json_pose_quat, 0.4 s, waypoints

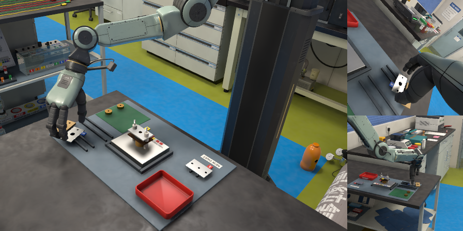R 703 -166 49, 0 0 -100, 92 38 0, 76, tips 19 9 149, 31 103 150, 8 103 150, -13 48 75. Base. Camera 1066 584 641, -61 -57 -56, -71 70 8
{"arm": {"position": [0.703, -0.166, 0.049], "rotation": [0.001, 0.555, 0.832, -0.001], "gripper": 0.076, "thumb": [0.019, 0.009, 0.149], "index": [0.031, 0.103, 0.150], "middle": [0.008, 0.103, 0.150], "ring": [-0.013, 0.048, 0.075]}, "base": [0.000, 0.000, 0.000]}

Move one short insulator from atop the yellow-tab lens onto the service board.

{"arm": {"position": [0.703, -0.166, 0.050], "rotation": [-0.001, 0.554, 0.832, -0.001], "gripper": 0.073, "index": [0.031, 0.101, 0.150], "middle": [0.008, 0.101, 0.150], "ring": [-0.014, 0.048, 0.080]}}
